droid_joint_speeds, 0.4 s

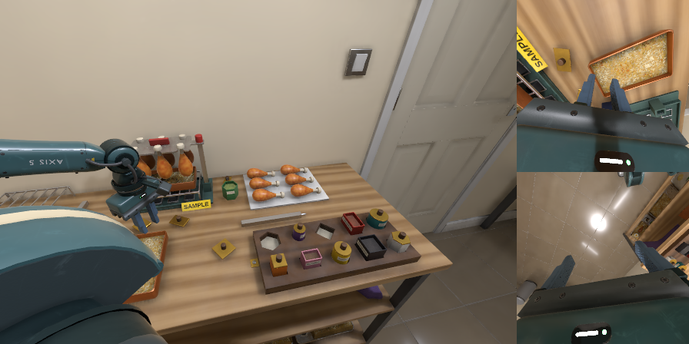R joints 143 81 -111 112 -70 115 -146, 330 -399 331, 0 0 -100, 0 100 0, 110. L joints 54 113 -75 120 -86 68 -73, 245 503 100, 0 -1 -100, -98 -18 0, 28. Torso joints 339. Base. Head 34 34. Camera 102 50 525, 68 46 -57, 56 -83 0

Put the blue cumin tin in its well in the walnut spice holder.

[0.00, 0.00, 0.00, 0.00, 0.00, 0.00, 0.00, 0.00, 0.05, 0.24, -0.31, -0.51, 0.26, -0.16, -0.20, 0.46, -0.001, 0.000, 0.000, 0.000, 0.00, 0.00]
